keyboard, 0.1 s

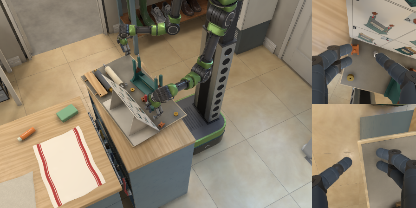R -271 1676 1821, 10 98 -16, 55 -19 -82, 39, tips 0 -29 145, 12 28 147, -12 28 146. L -45 1544 1134, -4 100 -7, -74 1 67, 38, tips 0 28 146, 12 -27 147, -12 -27 147. Base. Camera 2571, -2 79 62, 100 2 0

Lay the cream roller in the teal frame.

R> d3 f1 s4
